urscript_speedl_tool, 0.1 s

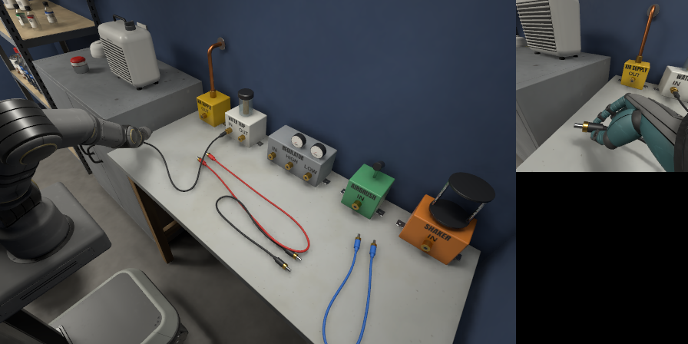R -408 592 769, -52 77 37, 59 0 81, 1, tips 11 30 104, 18 50 106, 5 38 53. Base. Camera 651, 2 69 72, 100 -3 0

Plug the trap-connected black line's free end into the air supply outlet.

speedl(in_tool([0.000, 0.000, 0.000, 0.00, 0.00, 0.00]), a=5)
rq_move(255)
set_thumb([0.016, -0.009, 0.005])
set_index([0.000, 0.000, 0.000])
set_middle([0.000, 0.000, 0.000])
set_base([0.000, 0.000, 0.00])
